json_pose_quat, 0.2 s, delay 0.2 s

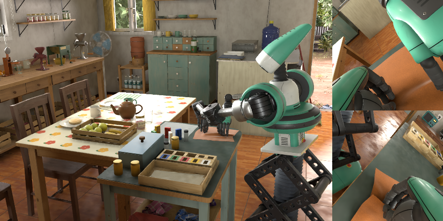R 434 -200 814, 1 0 -100, -31 95 0, 0, tips 17 51 117, 21 62 124, 4 66 123, -13 66 121, -28 68 109. L 570 -165 814, 0 -1 -100, -29 96 -1, 3, tips 15 -37 124, 21 -54 125, 4 -54 125, -13 -53 122, -27 -56 109. Base. Camera -541 1618 1594, 60 -75 -29, -78 -62 -2
{"right": {"position": [0.434, -0.200, 0.814], "rotation": [0.003, -0.157, 0.988, -0.001], "gripper": 0.000, "thumb": [0.017, 0.051, 0.117], "index": [0.021, 0.062, 0.124], "middle": [0.004, 0.066, 0.123], "ring": [-0.013, 0.066, 0.121], "little": [-0.028, 0.068, 0.109]}, "left": {"position": [0.570, -0.165, 0.814], "rotation": [0.003, 0.148, -0.989, 0.004], "gripper": 0.003, "thumb": [0.015, -0.037, 0.124], "index": [0.021, -0.054, 0.125], "middle": [0.004, -0.054, 0.125], "ring": [-0.013, -0.053, 0.122], "little": [-0.027, -0.056, 0.109]}, "base": [0.000, 0.000, 0.000]}

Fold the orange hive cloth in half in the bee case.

{"right": {"position": [0.435, -0.199, 0.814], "thumb": [0.019, 0.066, 0.110], "index": [0.020, 0.044, 0.118], "middle": [0.004, 0.062, 0.122], "ring": [-0.013, 0.062, 0.121], "little": [-0.028, 0.064, 0.109]}, "left": {"position": [0.571, -0.166, 0.815], "rotation": [0.003, 0.148, -0.989, 0.003], "gripper": 0.000, "thumb": [0.015, -0.042, 0.124], "index": [0.021, -0.050, 0.125], "middle": [0.004, -0.048, 0.125], "ring": [-0.013, -0.048, 0.122], "little": [-0.027, -0.049, 0.109]}}
